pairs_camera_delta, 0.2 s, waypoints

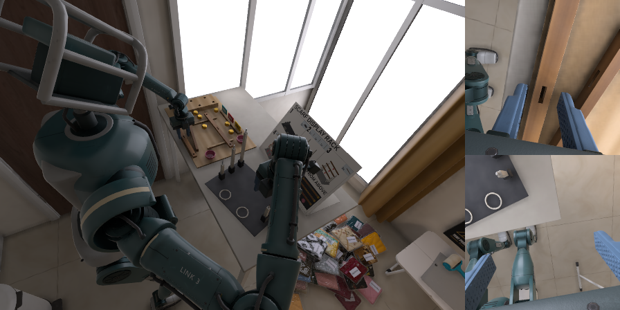R 103 132 621, -7 68 73, 49 66 -57, 110. L -254 -104 1194, -8 67 74, 87 -32 38, 35. Base. Camera 869, 8 -67 -74

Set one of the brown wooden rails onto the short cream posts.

R: rotation rx=+0.5 ry=+0.3 rz=-0.2 | L: position x=+0 y=+6 z=+6 rotation rx=+0.0 ry=+0.1 rz=-0.1 | base forward=+0 left=+0 turn_left=+0.0
